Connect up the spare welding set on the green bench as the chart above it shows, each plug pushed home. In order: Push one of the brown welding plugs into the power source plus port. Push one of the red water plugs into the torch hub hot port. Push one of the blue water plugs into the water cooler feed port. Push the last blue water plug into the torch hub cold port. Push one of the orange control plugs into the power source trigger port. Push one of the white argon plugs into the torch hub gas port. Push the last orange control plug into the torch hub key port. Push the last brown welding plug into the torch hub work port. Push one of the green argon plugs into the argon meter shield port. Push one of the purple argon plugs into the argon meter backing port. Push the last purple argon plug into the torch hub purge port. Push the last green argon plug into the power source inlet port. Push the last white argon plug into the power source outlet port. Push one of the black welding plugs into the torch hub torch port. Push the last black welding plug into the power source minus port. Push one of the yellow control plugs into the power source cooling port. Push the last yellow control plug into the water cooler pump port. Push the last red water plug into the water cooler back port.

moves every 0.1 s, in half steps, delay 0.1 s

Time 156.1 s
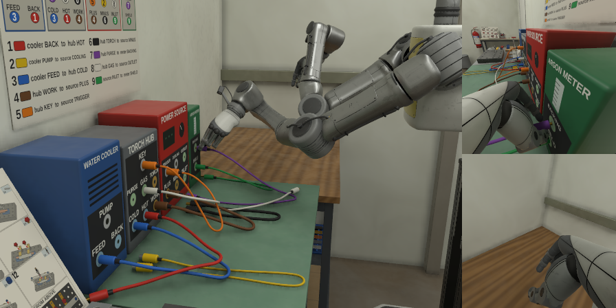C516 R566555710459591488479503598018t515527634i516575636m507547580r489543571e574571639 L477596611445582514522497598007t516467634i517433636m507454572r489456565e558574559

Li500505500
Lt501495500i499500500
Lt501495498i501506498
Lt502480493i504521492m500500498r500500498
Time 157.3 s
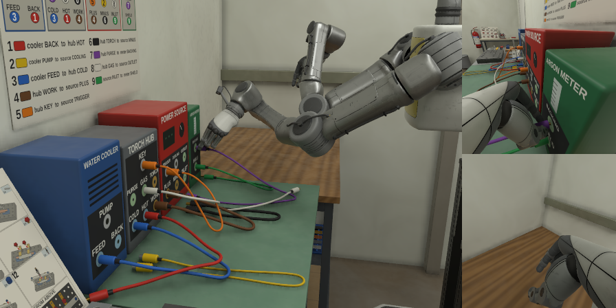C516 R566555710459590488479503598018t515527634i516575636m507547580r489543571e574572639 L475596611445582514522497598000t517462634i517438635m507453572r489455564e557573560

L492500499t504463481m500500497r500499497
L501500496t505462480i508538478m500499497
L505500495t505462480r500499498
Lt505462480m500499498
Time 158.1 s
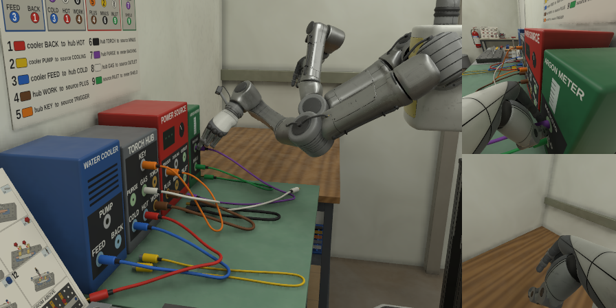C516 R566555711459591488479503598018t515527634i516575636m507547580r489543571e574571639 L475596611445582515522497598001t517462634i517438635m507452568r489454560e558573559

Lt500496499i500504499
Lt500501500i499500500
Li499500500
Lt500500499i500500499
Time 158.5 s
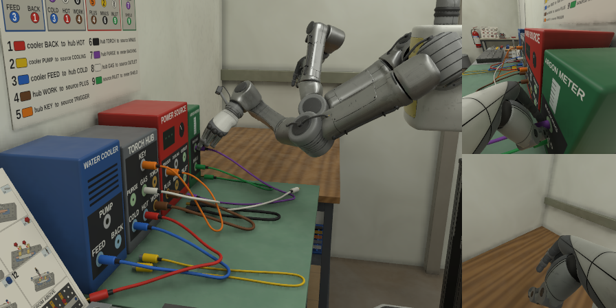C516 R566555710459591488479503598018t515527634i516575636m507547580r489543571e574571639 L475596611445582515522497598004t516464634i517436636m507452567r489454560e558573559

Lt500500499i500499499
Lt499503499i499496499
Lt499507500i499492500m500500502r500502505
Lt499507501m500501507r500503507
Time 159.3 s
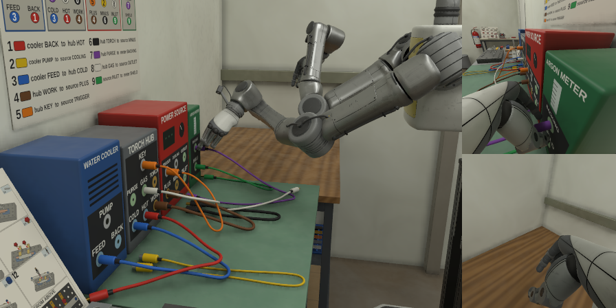C516 R565556711459591488479503598018t515527634i516575636m507547580r489543571e574571639 L478593610445582515522497597009t516468634i517430635m507454578r489457570e558575558

L545462433500508502500t500499500i499501500e526556454
L531482407500512502500t500495499i500505499e536570442
L513496391500514502500t502480493i503520493m500500497r500499498
L498502389500514502500t500501500i500500501m500500501r500500501
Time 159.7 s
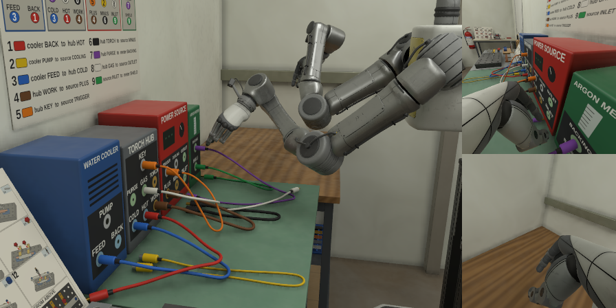C516 R566555710459591488479503598018t515527634i516575636m507547580r489543571e574571639 L484588594445581520531497595000t517460632i517438633m506453579r489457571e563587544

L494508390500514502500t499501500i500498501m500500501r500500501
L496524400500514502500t500493498i501506498m500500499r500500498e518532398
L499552421500512502500t499505502i499497501m500500501r500499500e527532409
L500578447500506502500m500500501r500500501e537532434
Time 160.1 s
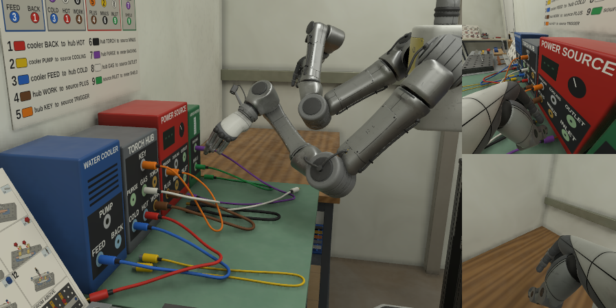C516 R566555710459591488479503598018t515527634i516575636m507547580r489543571e574571639 L483594574447580527540497591000t518457632i518441633m507453579r489456570e567595524

L502596471500502502500i498491503e541532460
L502586488e533524477
L501548496
L502512500500502500500i500499500
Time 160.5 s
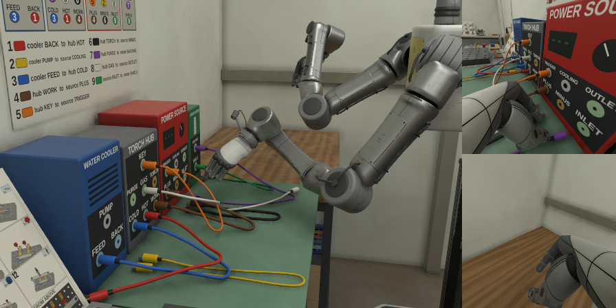C516 R565555710459591488479503598018t515527634i516575636m507547580r489543571e574571639 L483610570446580527541497591007t516466635i516433636m507453581r489457572e574600518

hold
hold
hold
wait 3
L472520514
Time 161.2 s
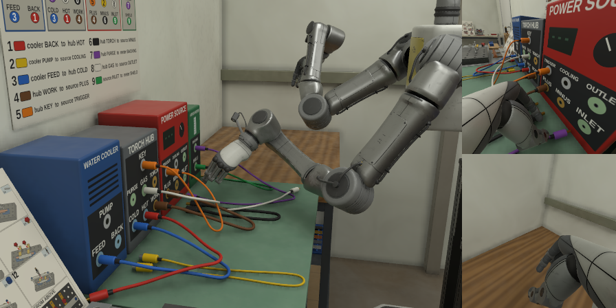C516 R566555710459591488479503598018t515527634i516575636m507547580r489543571e574571639 L483610570447580527542497591007t516467635i517433635m507453581r489457572e574600517

L445542526
L443554526
L458554518
L477544511e490492512
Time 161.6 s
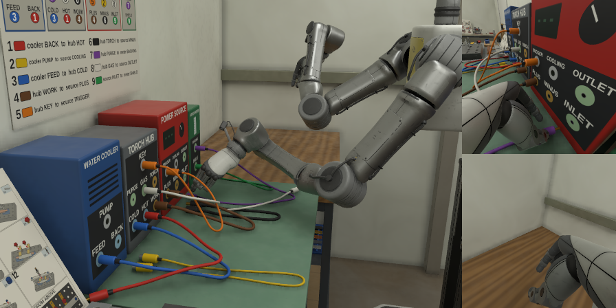C516 R565556710459591488479503598018t515527634i516575636m507547580r489543571e574571639 L472621575447580527542497591007t516467635i517433635m507453581r489457572e571597524

L492532503
L500516498
L502504500
hold
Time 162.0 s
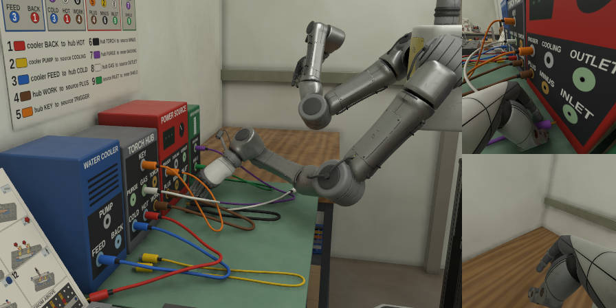C516 R566555710459591488479503598018t515527634i516575636m507547580r489543571e574571639 L471625576447580527542497591007t516466634i517433635m507453581r489457572e570597524

Lt500498500i500502500
Lt501495500i500505500
hold
Lt501495500
Lt501485495i502515495m500500498r500500498
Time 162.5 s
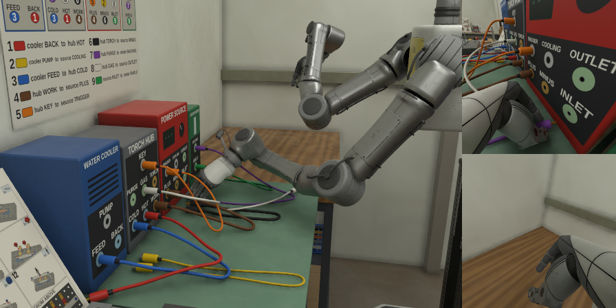C516 R566555710459591488479503598018t515527634i516575636m507547580r489543571e574571639 L471625576447580527542497591003t516464635i517435636m507453581r489457572e570597524

Lt503471487i505529486m500500496r500500497
Lt504465483i507534482r500500497
Lt503473488i505527487m500500497r500500497
Lt502482493i502519492m500500497r500500497
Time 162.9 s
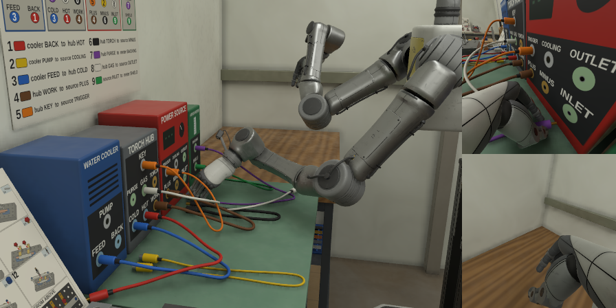C516 R566555710459591488479503598018t515527634i516575636m507547580r489543571e574572639 L471625576447580527542497591000t517461634i518437635m507453577r489457569e570597524

Lt502483494i503518493m500500497r500500497
Lt501482494m500500497r500500497
L504494497t501482494m500500497r500499497
L511468494t502482493m500500497r500499497
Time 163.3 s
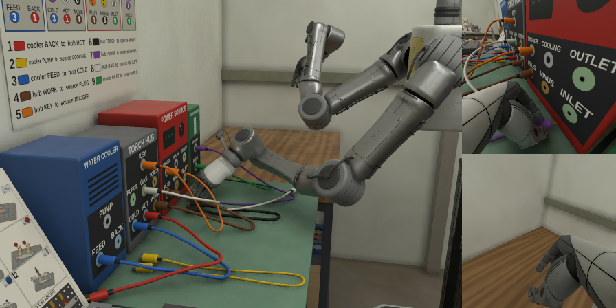C516 R566555710459591488479503598018t515527634i516575636m507547580r489543571e574571639 L471625576447580527542497591001t516462634i518437635m507453573r489456565e570597524

L519436491t502482493m500500497r500499497
L519410489t502480492i502520492m500500497
L515398490t503476490i503524489m500499497r500499498e477482497
L511390492t503472488i504527487r500498499e468474501
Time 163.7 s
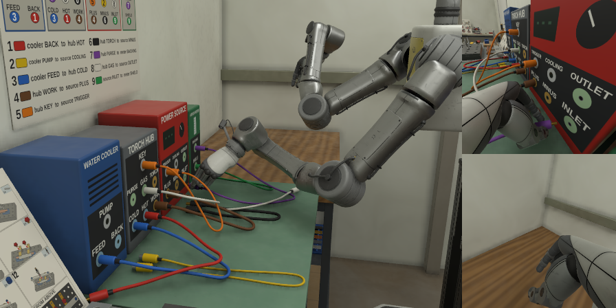C516 R566555710459591488479503598018t515527634i516575636m507547580r489543571e574571639 L474611574447580528542497591001t517462634i518437635m507453569r489455561e569596522

L509388495t504468485i506531484e463470507
L509386495t504465483i506534482e462466514
L509386491t505462480i507537478e460462516
L505390479498498500500t505462480e461460508
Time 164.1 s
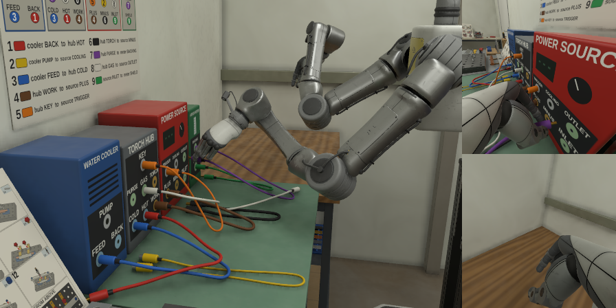C516 R565555710459591488479503598018t515527634i516575636m507547580r489543571e574571639 L476589573447580528542497591001t517461634i518437635m507452568r489453560e562590524

L500402462498496500500t505462480e463462497
L492432432500494500500t505462480e474474473
L483462408500494498500t505462480e487486451
L479484394500492498500t505465483i507534481e497494440
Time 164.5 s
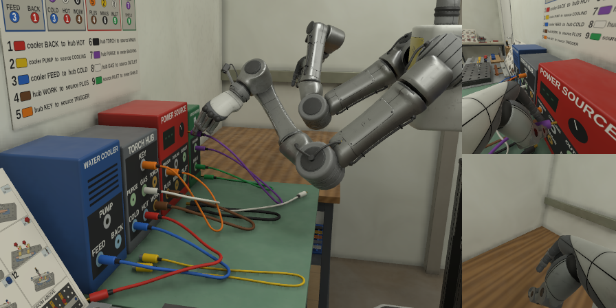C516 R566556710459591488479503598018t515527634i516575636m507547580r489543571e574572639 L475572562446580526539497592000t517461634i518437635m507452568r489453560e557585518

L478494390500492498500t503472488i505528487m500499499r500499499e501496437
L478498392498492500500t502480493i503520492m500499498r499499498e505498437
L478498392498492500500t502483494i503517493r500500499e507496438
L478496392498490500500t502482494m500501500e508492440
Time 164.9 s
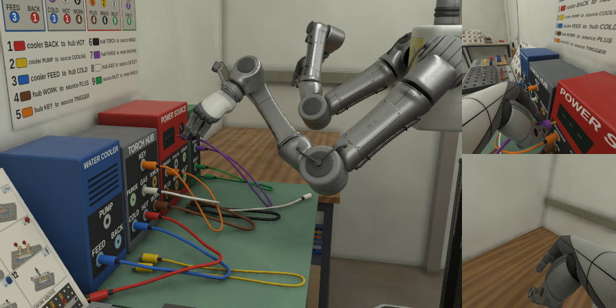C516 R565555710459591488479503598018t515527634i516575636m507547580r489543571e574571639 L470571537445581522534497594002t516462634i517437635m507451566r489453559e558584505

L480498392500492498500t502482493e508490442
L478498392500492498500t502482493m500500501r500500501e508490444
L478498392498492500500t502482493e508488446
L479498394498490500500t503478491i504521491e509486448
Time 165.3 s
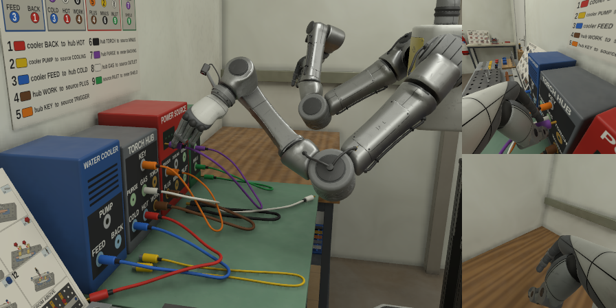C516 R566555710459591488479503598018t515527634i516575636m507547580r489543571e574571639 L465571514445582519528497596001t516462634i517437635m507451567r489453560e560582492

L481502396498492500500t503474490i505525489e509486452
L482526406500492498500t503475490i504524489e518496457
L484552419500494500500t503474490i504525489
L491578449t504470487i505528486
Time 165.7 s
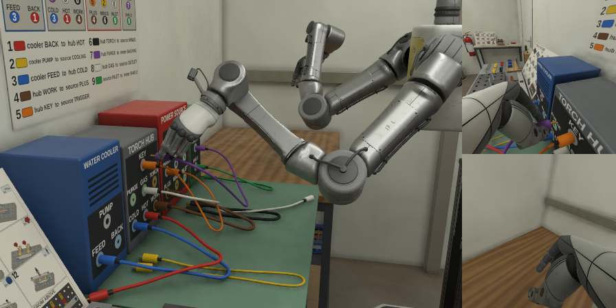C516 R566555710459591488479503598018t515527634i516575636m507547580r489543571e574571639 L461575496445582516524496597001t517462634i519437635m507451567r489453560e564581483

L497594476498498500500t504467485i503532483
L486588498t505464482i504535480
L473568508t505462480i506536479e500510516
L479536507t506462480
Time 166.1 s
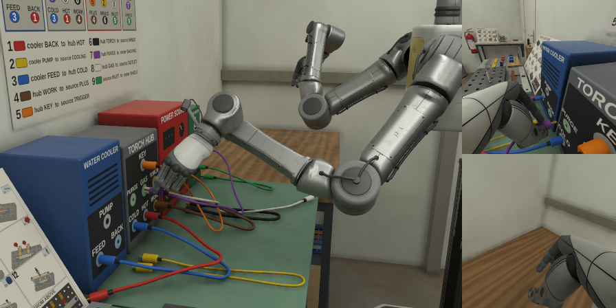C516 R566555710459591489479503598018t515527634i516575636m507547580r489543571e574571639 L458593491445582515522497597000t517461634i518438635m507451567r489453560e568586484

Lt505462480
Lt504468482i506529482
Lt504468482
Lt499504502i498493503m500502513r500504511
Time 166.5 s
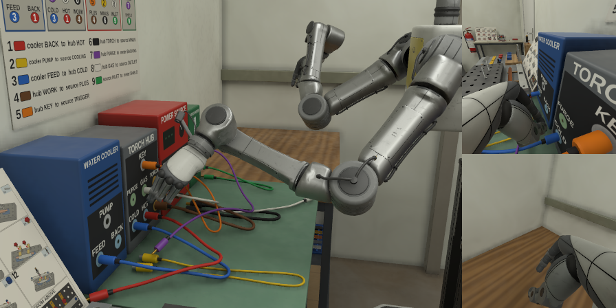C516 R565555710459591489479503598018t515527634i516575636m507547580r489543571e574571639 L456596491445582515522497597000t518454632i519445632m507451567r489453560e568586484

Lt500501503i499496503
L501496504r500502509
L501496506t500497501i500502501
Li500504500
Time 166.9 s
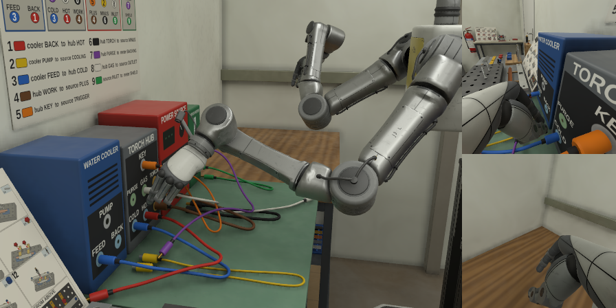C516 R565555710459591489479503598018t515527634i516575636m507547580r489543571e574571639 L455596491445582515522497597000t517456635i518441635m507453580r489457571e568586484

Lt501492498i501507498
Lt502476490i504522490m500500497r500500498
Lt502483493i503516493r500500497
L508494499504492499500t501487495i502512495
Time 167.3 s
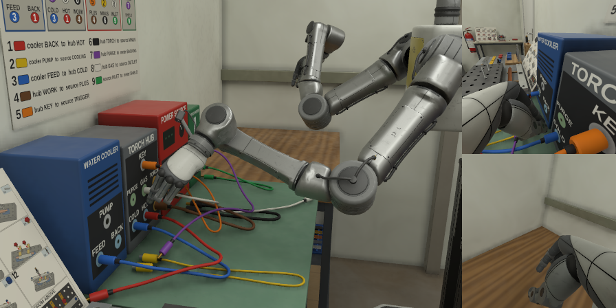C516 R565555710459591488479503598018t515527634i516575636m507547580r489543571e574571639 L455596492445582515522497597000t518453634i518443635m507453579r489456570e568586485

L517490493510480501500t500501498i500500498m500500501r500501500
L525488492514472502500t498515499i499487500m500500502r500500502
L529488490516468502500t497520500i498482501m500500503r500500503
L527490490516468500500i498485501
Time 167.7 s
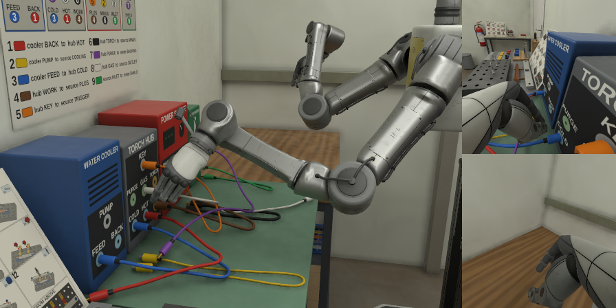C516 R565555710459591489479503598018t515527634i516575636m507547580r489543571e574571639 L459594490442581513508490599000t517461633i518436635m507453579r489457570e568588489

L525494490516468500500
L525498490516466500500t500502500
L525500490516466500500e489500524
L525502490518466499500
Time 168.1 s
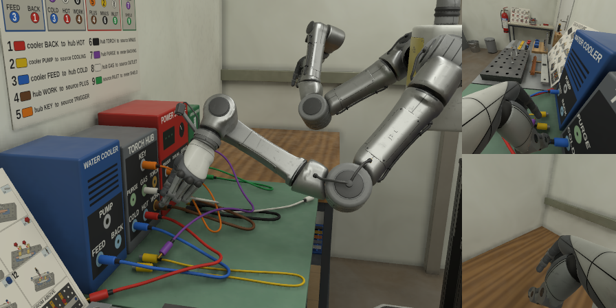C516 R565555710459591489479503598018t515527634i516575636m507547580r489543571e574571639 L464594488439579509485477596018t515473634i516425635m507453581r489457572e567589494

L523506491518468499500
L523510493516468500500
L523512493516468500500
L523510491516466500500t500499500
